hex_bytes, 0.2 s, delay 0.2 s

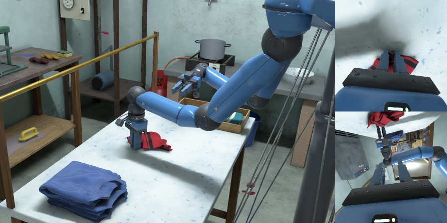R 75 567 1562, -53 21 -82, 84 0 -54, 36. L -99 745 1372, -1 100 1, -58 -1 82, 18. Base. Camera 759, 2 39 92, 100 -5 0

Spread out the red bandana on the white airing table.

8008008008008008009C9800800800800800800DCC800800800
